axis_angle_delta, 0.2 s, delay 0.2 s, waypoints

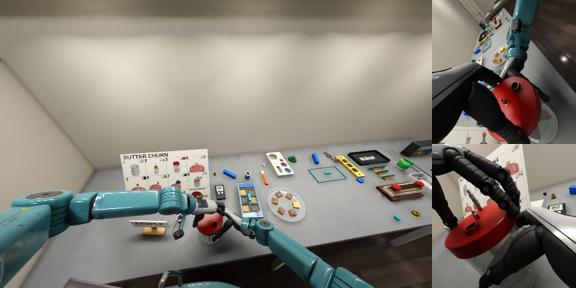R 347 66 78, -37 85 -38, 92 39 0, 96, tips 15 -11 123, 21 105 124, 4 101 126. L 343 69 142, 0 -8 -100, -49 87 -7, 96, tips 14 17 121, 20 -105 124, 3 -104 126. Base. Head 8 40. Camera 99 12 752, 76 10 -65, 13 -99 0

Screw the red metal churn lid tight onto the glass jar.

right position: 0.0 0.1 0.0; rotation: 0.15 -0.36 0.92 0.3; gripper: 8.5; thumb: 0.0 2.2 0.4; index: 0.0 -1.4 0.4; middle: 0.0 -0.8 0.1
left position: 0.0 0.0 -0.1; rotation: 0.00 0.00 -1.00 29.1; gripper: 9.1; thumb: 0.1 -1.8 0.5; index: 0.0 1.0 0.3; middle: 0.1 0.6 0.0
base: 0.0 0.1 0.0
